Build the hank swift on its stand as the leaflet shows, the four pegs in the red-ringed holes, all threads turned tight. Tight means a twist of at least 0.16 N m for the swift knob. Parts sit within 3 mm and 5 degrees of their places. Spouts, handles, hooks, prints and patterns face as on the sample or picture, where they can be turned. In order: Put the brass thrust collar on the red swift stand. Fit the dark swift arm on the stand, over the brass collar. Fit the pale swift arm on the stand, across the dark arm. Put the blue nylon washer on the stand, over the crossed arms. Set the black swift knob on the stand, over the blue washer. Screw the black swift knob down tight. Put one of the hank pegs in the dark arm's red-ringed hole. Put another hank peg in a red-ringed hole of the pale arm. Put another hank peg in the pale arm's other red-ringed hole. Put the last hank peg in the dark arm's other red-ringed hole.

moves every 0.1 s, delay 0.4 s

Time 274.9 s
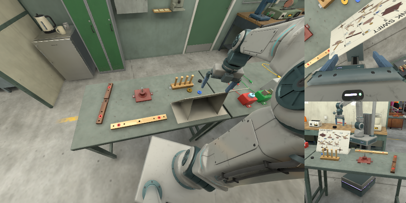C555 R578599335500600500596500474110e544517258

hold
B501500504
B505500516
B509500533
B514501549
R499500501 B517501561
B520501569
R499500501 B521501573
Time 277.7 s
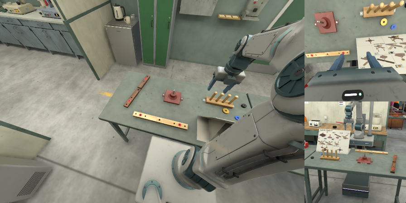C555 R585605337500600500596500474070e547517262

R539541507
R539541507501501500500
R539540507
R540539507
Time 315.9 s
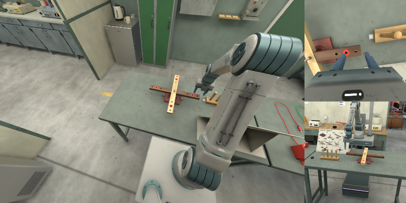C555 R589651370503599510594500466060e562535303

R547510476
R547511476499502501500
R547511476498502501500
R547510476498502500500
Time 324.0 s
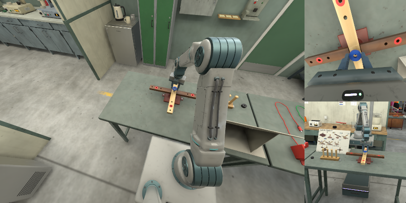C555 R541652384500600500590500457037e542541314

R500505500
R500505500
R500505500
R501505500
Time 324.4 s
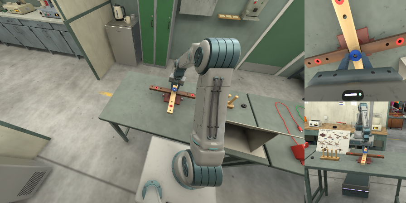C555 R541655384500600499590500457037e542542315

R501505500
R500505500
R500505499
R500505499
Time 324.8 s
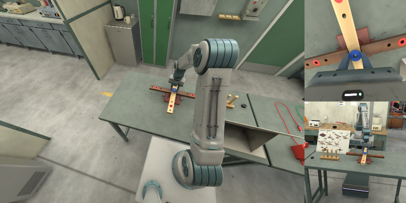C555 R541657384500600500590500457037e542543316

R500504500
hold
hold
R500500500
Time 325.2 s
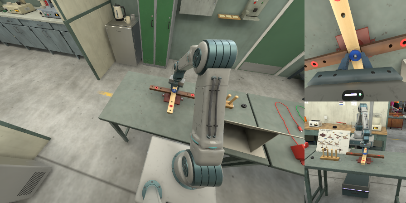C555 R541659384500600500590500457037e542544317

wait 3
R500500500500500500520
R500501500
R500502500
hold
R500500500
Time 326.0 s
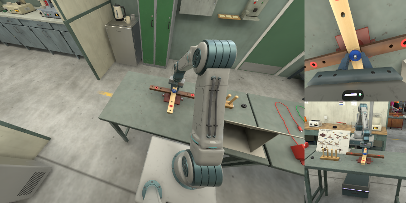C555 R541659384500600500590500457037e542544317

hold
hold
R500499500
R500496500
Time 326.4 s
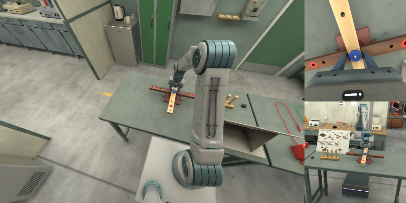C555 R541660384500600500590500457057e542544317

R500492500
R503485500
R510476499501500500500
R521470497503500499500
R536472494504500498500
R547479492503500498500
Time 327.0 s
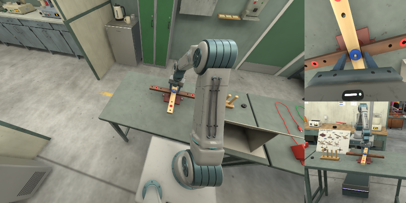C555 R541658384500600500590500457057e542544317

R553487492503500498500
R554492492503500498500
R555495491504499498500
R555497491504499498500
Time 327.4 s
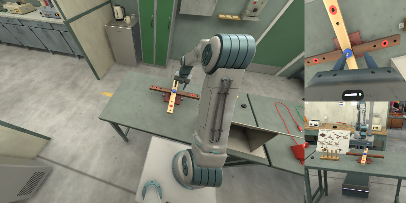C555 R552646382501600504590500457057e545538310

R555498491504500498500
R554498491503500498500
R554498491503500498500
R555498491504500498500
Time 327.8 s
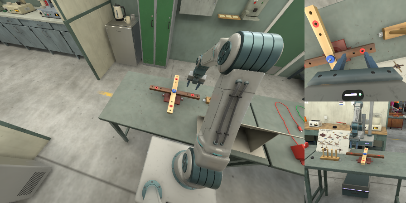C555 R575643379504600509591500458057e553535305

R555498491504500498500
R555497492504499498500
R554498492503499498500
R554498492504500499500
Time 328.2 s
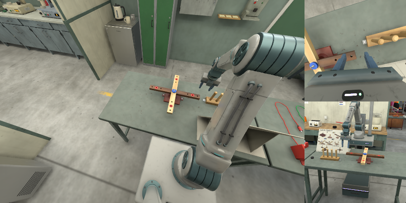C555 R598642375506599514591500458057e563535302

R554498491504500499500
R555498490504500498500
R554498491504500498500
R554498492504499498500
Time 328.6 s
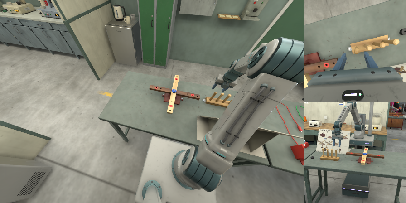C555 R621642371509598519591500459057e573537299

R554498492504499498500
R555499491503500498500
R554502491503500498500
R553507492504500498500
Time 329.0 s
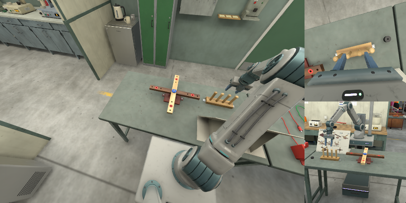C555 R644641368510596525591501459057e585541296

R551515492504500498500
R546524492504500498500
R539535494504500498500
R530540496504500498500
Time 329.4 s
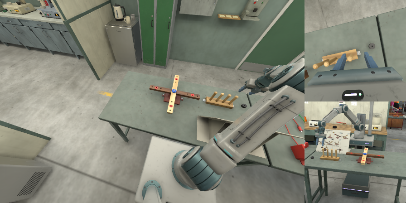C555 R667641364513595529592500460057e597549294

R519540498504499498500
R510535499
R504527499502500499500
R501519500502500499500
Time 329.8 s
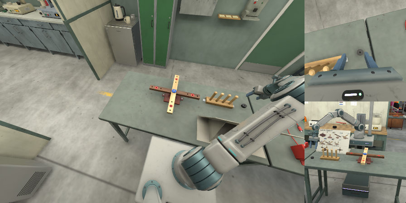C555 R685652361515593534592500460057e610562292

R500512500
R500507500
R500503500
hold
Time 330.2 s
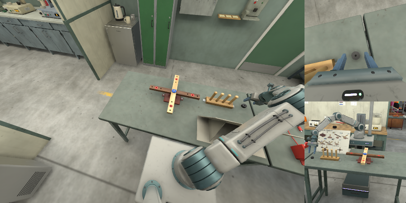C555 R689666361516591538592500461057e617572292

hold
hold
R500509501
R500517501
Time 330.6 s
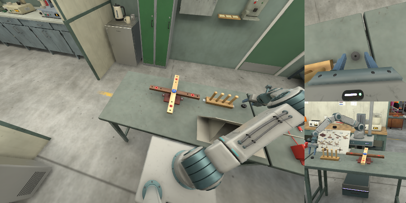C555 R689669361516591539592500461057e618574291

R500522501
R500520500
R500515500
R500509500
R500504500
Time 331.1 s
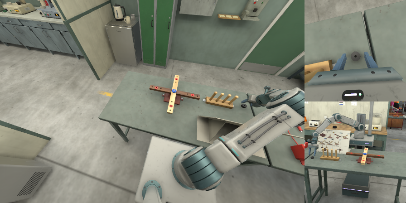C555 R689672361516591539592500461057e619576292

hold
hold
hold
R499500500500500500460
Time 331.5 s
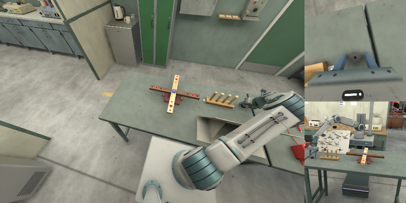C555 R689679361516591539592500461057e620580293

R499500500500500500460
R500500500500500500460
R500500500500500500466
hold
hold
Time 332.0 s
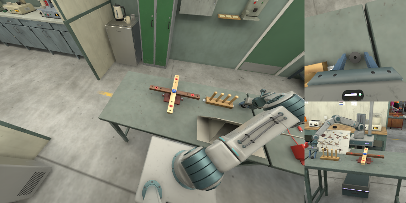C555 R689679361516591539592500461057e620580293

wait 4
R500497500
R500494500
R500489500500499499500
R500485500500496500500
R499478501500491500500
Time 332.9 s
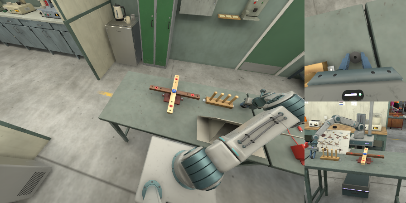C555 R689679361516591539592500461033e620580293

R497471501500487500500
R493464501500484500500
R488459502500482500500
R483459503500481500500
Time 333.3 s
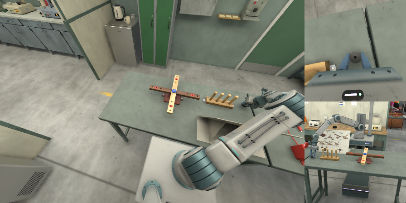C555 R689675361516591539593500463033e620578292

R477461505500481501500
R470467506500480501500
R465472506500480500500
R460479506500481500500
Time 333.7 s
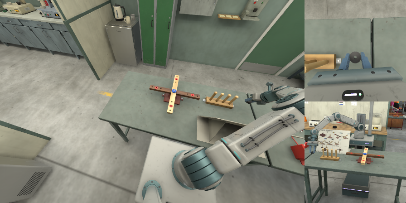C555 R686661362507591541599499485033e619572287

R456485507500481501500
R454491508500480501500
R454495508500480500500
R454498507500480500500
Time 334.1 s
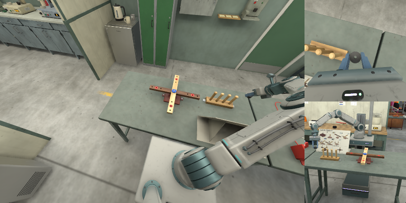C555 R674647364495591541599500513033e616564284

R454499507500481501500
R454500507500481501500
R454500507500481500500
R454500507500480500500
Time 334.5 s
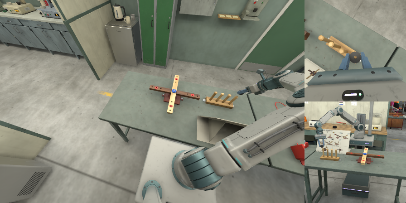C555 R656642367483591538592500540033e611557283

R454500507500480500500
R455500507500481500500
R455500507500481500500
R455500506500480501500
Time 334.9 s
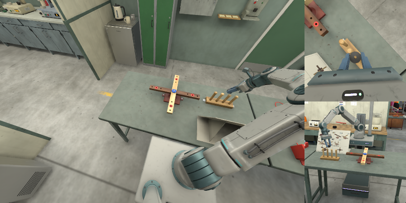C555 R636642370473591532577500564033e608553284

R455500506499480501500
R455500506499481500500
R455499507500481500500
R455499506500481500500
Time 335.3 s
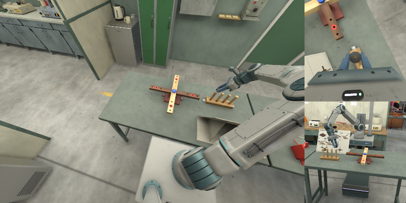C555 R617642373465591523556500583033e605551287

R456500506500481500500
R455500506500480500500
R455500506500480500500
R456500506500481501500
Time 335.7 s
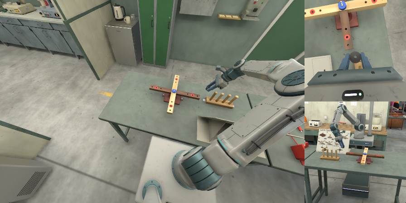C555 R598642375460591512530501595033e601551292

R457500506500481501500
R457501506500481500500
R456502506500481500500
R456503506500481500500
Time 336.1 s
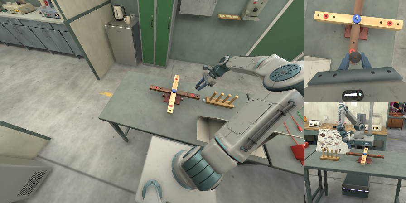C555 R579642378458591500501501600033e596551299

R457505507500481500500
R461508506500482500500
R467511505500484500500
R476512503501487500500
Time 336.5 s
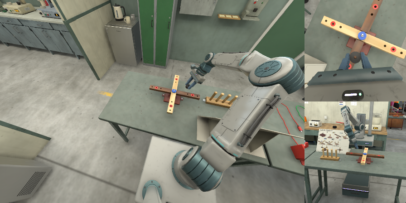C555 R561643380459591488474501596033e591554307

R485513502501491500500
R492511501500494500500
R497508501500496500500
R499505500500498500500
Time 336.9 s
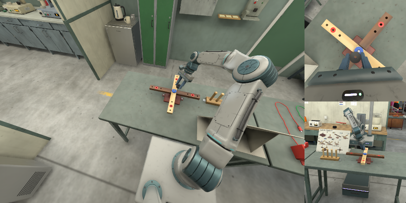C555 R545646383464591478449501586033e584559317

hold
hold
hold
R501500500
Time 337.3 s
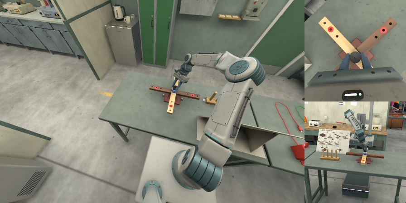C555 R540650384467591475441501580033e581562321

R501501500
R501503500
R501504500
R500504500
R500504500
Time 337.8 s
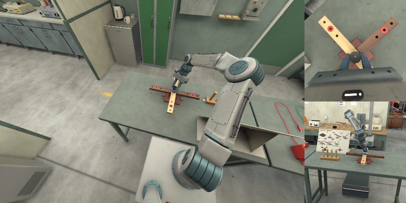C555 R540651383467591474440501580033e581563321

R500505499
R500505500
R500505500
R500504500
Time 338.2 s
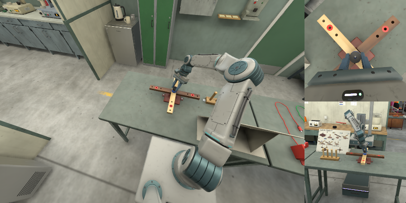C555 R541653384467591474440501580033e582564321

R500504500
R500505500
R500500500
hold
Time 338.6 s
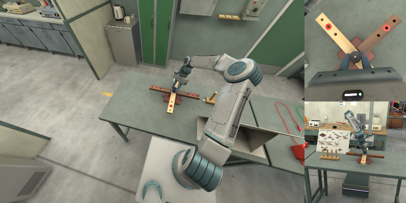C555 R541655383467591474440501580033e582565322

hold
hold
hold
hold
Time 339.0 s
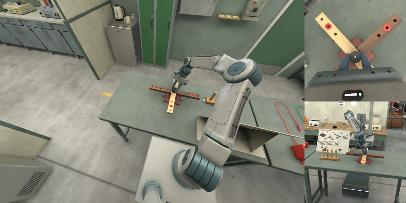C555 R541655383467591474440501580033e582565322

R500500500500500500516
hold
hold
hold
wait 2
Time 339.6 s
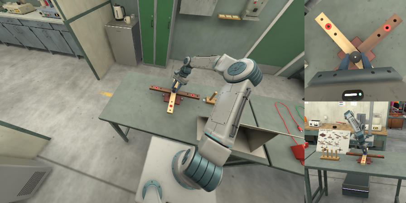C555 R541655383467591474440501580049e582565322

R500499500
R500497500
R500496500501499499500
R501498500502499497500
R501501500504500494500
R501502501507500492500
R500502501508500489500
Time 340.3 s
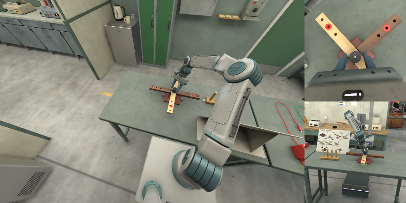C555 R541654383467591474440501580049e582565322

R501502501510500487500
R501502501510500487500
R501501500509500488500
R501501501508500490500
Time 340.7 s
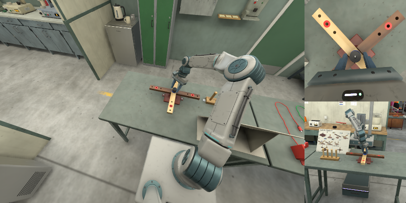C555 R541655384475595481440500580049e579561320

R501501501506500493500
R501501500504500495500
R501500500502500497500
R500500500501500498500
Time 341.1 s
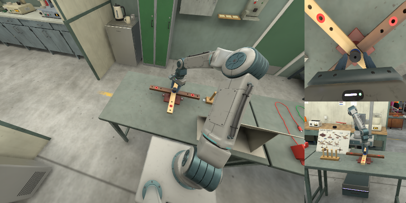C555 R541656384493600494440501580049e572552317

hold
hold
hold
R500500500500500500494
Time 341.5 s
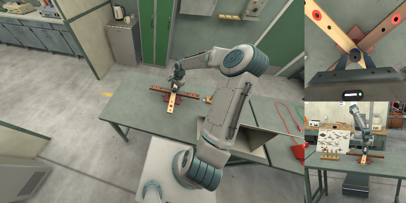C555 R542656384500600499440500580049e568549316

hold
hold
hold
R500500500500495500500
R500500500500484500500
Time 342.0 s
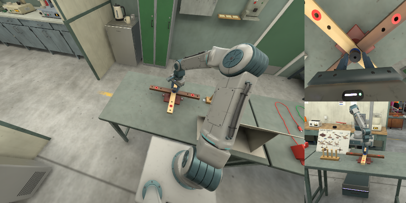C555 R542656384500600500440500580043e567548316

R500500500500471500500
R500500500500458500500
R501500500500451500500
R501500500500448500500
R500500499500452500500
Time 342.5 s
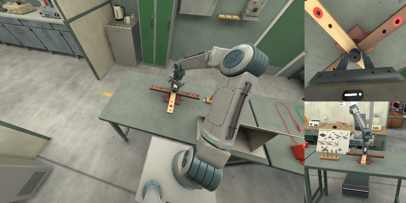C555 R542656384500600500432500574043e568549316

R500500499500462500500
R500500500500474500500
R500500500500487500500
R500500500
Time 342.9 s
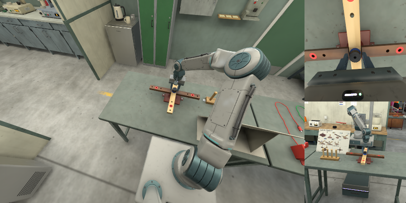C555 R542656384501600499401501516043e574553317

hold
hold
R500500500500500500460
R500500500500500500460
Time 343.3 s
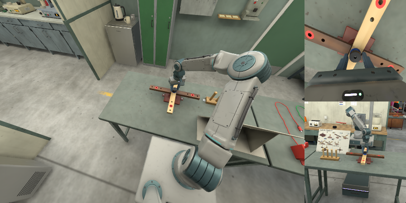C555 R542656384501600500403501476043e578555317

R500499500500500500460
R500500500500500500490
R500500500500500500490
R500500500500500500490
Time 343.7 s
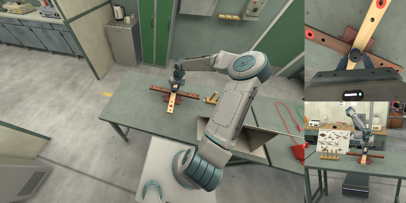C555 R542656384501600499403501475034e578555317

R500500500500505500500
R500500500500517500500
R500500500500531500500
R500500500500543500500
R500500500500550500500
R500500500500553500500
